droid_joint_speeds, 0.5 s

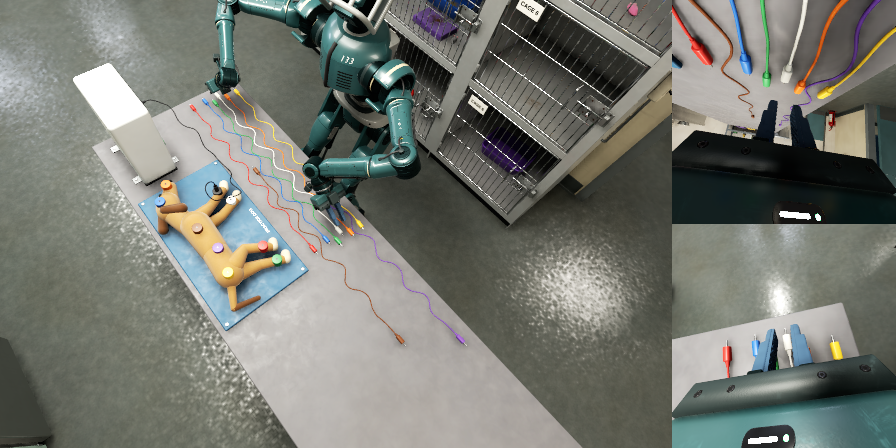R joints 98 53 -120 110 -116 105 -32, 417 -393 68, -1 -70 -71, -100 0 1, 20. L joints 100 54 -122 111 -117 104 -33, 416 404 70, 0 71 -71, -100 0 0, 20. Torso joints 401. Base. Camera 894 831 1266, -34 -31 -89, -77 64 7

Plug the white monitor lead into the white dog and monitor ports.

[-0.19, -0.08, -0.05, -0.13, -0.10, -0.15, 0.08, 0.82, -0.19, -0.08, -0.05, -0.14, -0.11, -0.16, 0.07, 0.82, 0.000, 0.000, 0.000, 0.000]
